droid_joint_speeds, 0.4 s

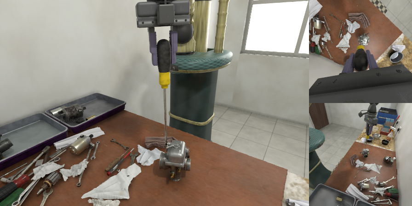R joints -34 37 -15 79 12 65 150, 561 243 353, -1 2 -100, -73 68 3, 33. Torso joints 724. Camera 923 500 437, -71 -57 -41, -61 79 -3

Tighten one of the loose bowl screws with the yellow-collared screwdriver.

[0.29, -0.03, 0.46, 0.01, -0.30, -0.03, -1.80, 0.79, 0.000]
